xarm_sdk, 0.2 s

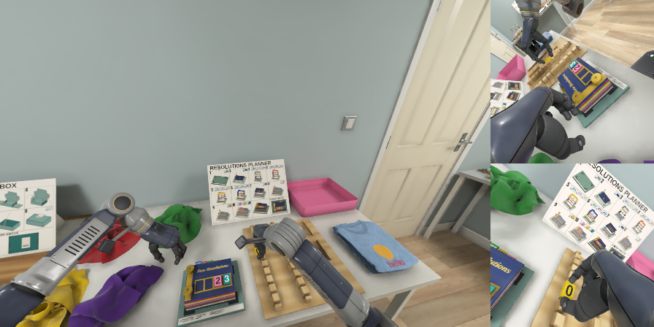R 504 -146 108, 7 7 -99, 100 -3 7, 15, tips 15 25 124, 15 66 125, 7 45 65, -10 42 57, -22 41 52. L 533 150 107, 0 0 -100, 18 98 0, 34, tips 15 -22 124, 23 -71 126, 6 -71 125, -10 -40 66, -22 -39 59. Base. Head -12 24. Camera 124 -19 618, 89 -19 -41, -21 -98 0
right.set_servo_cartesian([504.1, -145.5, 108.3, 175.8, -4.1, 88.8])
right.set_gripper_position(133)
right.move_thumb(15.5, 25.4, 124.0)
right.move_index(15.2, 66.1, 125.5)
right.move_middle(6.7, 44.6, 64.7)
right.move_ring(-10.3, 41.7, 57.2)
right.move_little(-21.9, 41.4, 51.7)
left.set_servo_cartesian([533.2, 149.9, 107.0, -180.0, -0.2, 169.9])
left.set_gripper_position(302)
left.move_thumb(15.1, -22.2, 124.3)
left.move_index(23.3, -71.4, 125.6)
left.move_middle(5.8, -71.3, 125.3)
left.move_ring(-10.3, -40.1, 65.9)
left.move_little(-21.7, -38.9, 59.4)
base.move(0.0, 0.0, 0.0)
head.move(-12.0, 24.0)

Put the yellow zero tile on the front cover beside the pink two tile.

right.set_servo_cartesian([484.6, -84.3, 107.8, 174.6, -5.4, 89.4])
right.set_gripper_position(3)
right.move_thumb(16.1, 32.2, 122.5)
right.move_index(16.0, 59.4, 124.0)
right.move_middle(6.7, 44.8, 64.8)
right.move_ring(-10.5, 41.8, 57.1)
right.move_little(-21.5, 41.4, 51.6)
left.set_servo_cartesian([533.2, 150.0, 106.9, -179.9, -0.2, 169.9])
left.set_gripper_position(303)
left.move_thumb(15.3, -22.1, 124.3)
left.move_ring(-10.4, -40.1, 65.8)
left.move_little(-21.4, -38.9, 59.5)
base.move(-0.1, 0.0, 0.0)
